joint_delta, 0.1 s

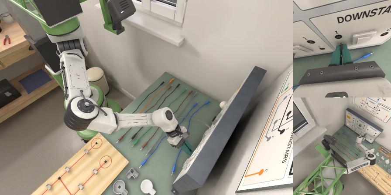R joints 35 90 -127 98 20 -50 -72, 1008 54 954, 76 0 -65, -1 -100 0, 11. Torso joints 471. Base. Camera 994 -226 1691, -39 43 -81, 76 65 -2

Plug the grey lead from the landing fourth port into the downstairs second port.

R501500500503498498502512 B500500500
